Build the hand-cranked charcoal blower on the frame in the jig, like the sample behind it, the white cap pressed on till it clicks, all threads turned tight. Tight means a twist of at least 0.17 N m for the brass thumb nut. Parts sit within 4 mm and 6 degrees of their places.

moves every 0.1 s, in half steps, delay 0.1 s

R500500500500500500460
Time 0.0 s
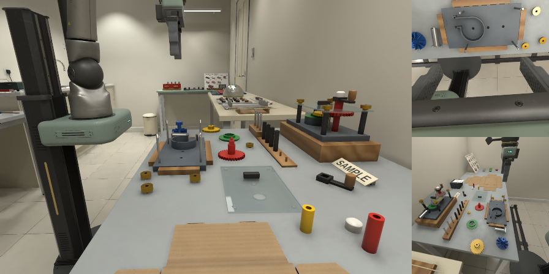C515 R479488404500600500505500400110e404403447

R508500507500498500460
R521502519500494500460
R540510536500486500460
R558522553500480500460
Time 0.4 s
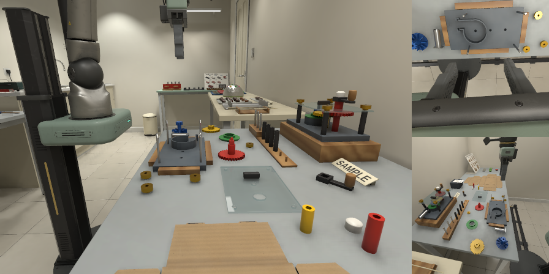C515 R483488407500600500509500400051e405403447

R569534561500478500486
R573542566500478500500
R572542568500476500500
R574542569500476500500
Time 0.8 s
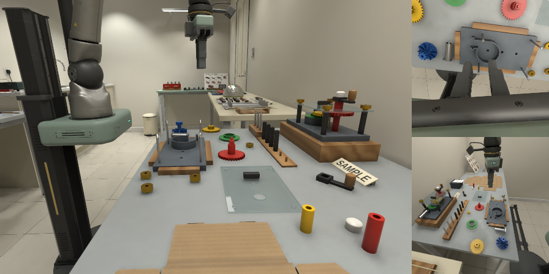C515 R498496420500600500526500403022e415406445

R575542567501476498500
R575544567501476498500
R573544566500476500500
R573544566500476500500
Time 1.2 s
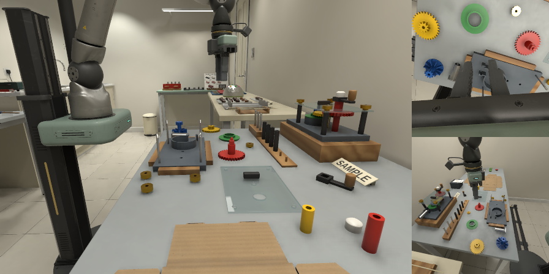C515 R514505435499600500543500410022e429412444

R573542566501476498500
R574542569501476498500
R574544569499476497500
R573544566498476499500
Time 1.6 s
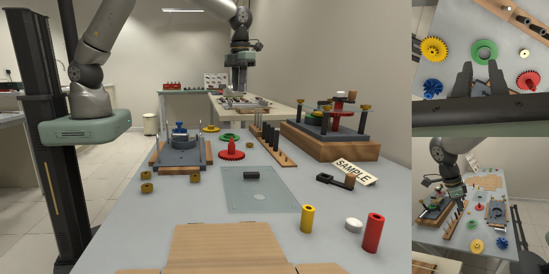C515 R531515450500600500559500420022e445421446

R570544564500478500500
R565546559501480498500
R549542543501484498500
R531534527501490498500
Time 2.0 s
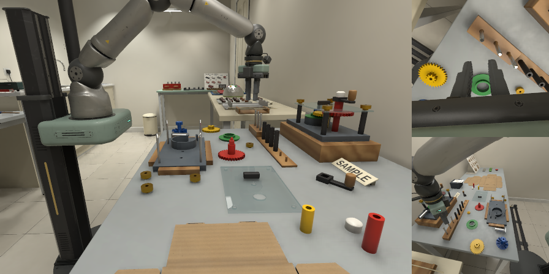C515 R546525464500600500572500430022e460435451

R515522513501494498500
hold
hold
hold
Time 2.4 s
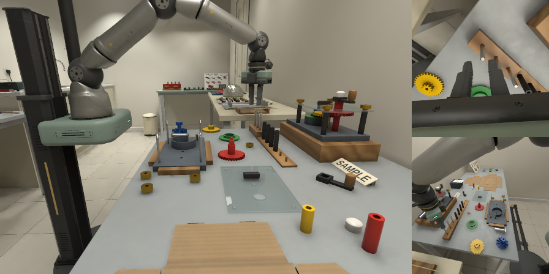C515 R549529467500600500575500433022e464440453

hold
R503512499
R505526498
R505536498
R503538499
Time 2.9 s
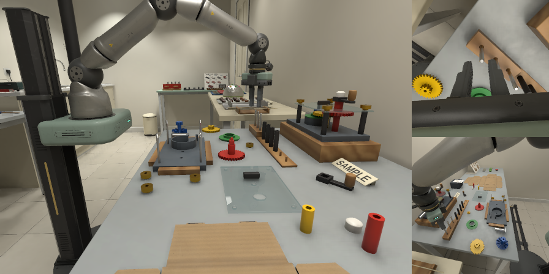C515 R549532467500600500574500433022e465442452

R503540499
R501538498
R500534500
R500526500
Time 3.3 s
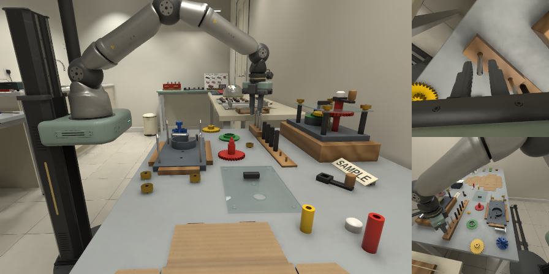C515 R550540466500600500575500433022e468445452

R500514500
hold
R500500500
R500500500500500500478
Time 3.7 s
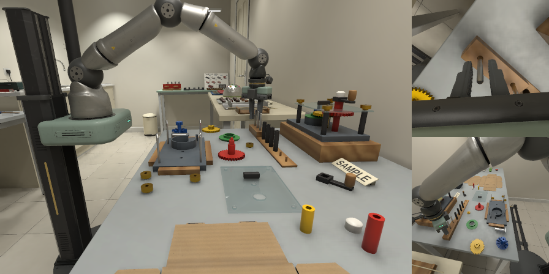C515 R550544466500600500575500433022e469447452

hold
hold
hold
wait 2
R500482500
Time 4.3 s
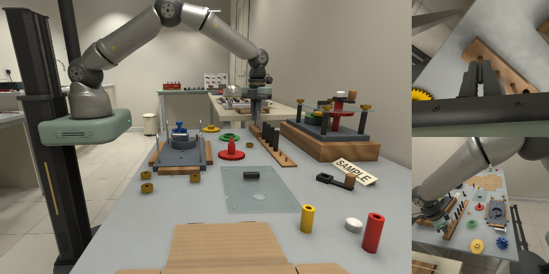C515 R550544466500600500575500433007e469447452

R500462500
R498436499
R494420494
R467426472
